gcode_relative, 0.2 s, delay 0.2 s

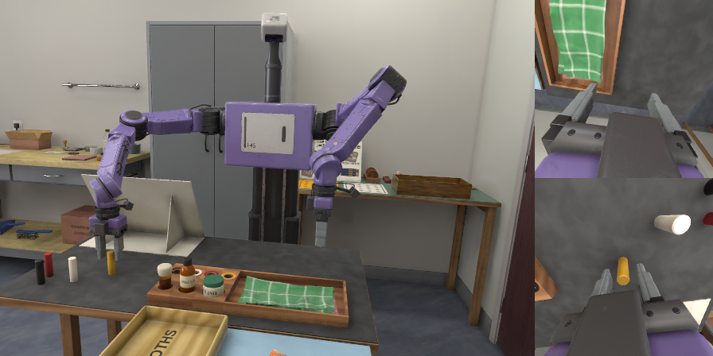R 548 -392 62, -1 0 -100, 3 -100 0, 46. L 453 229 152, 0 0 -100, -100 -3 1, 94. Base. Camera 1502 260 533, -96 -18 -20, -19 98 3

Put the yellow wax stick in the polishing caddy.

T1 G91 G1 X0.1 Y0.0 Z0.9 A0.1 B0.3 C0.0 S0.0
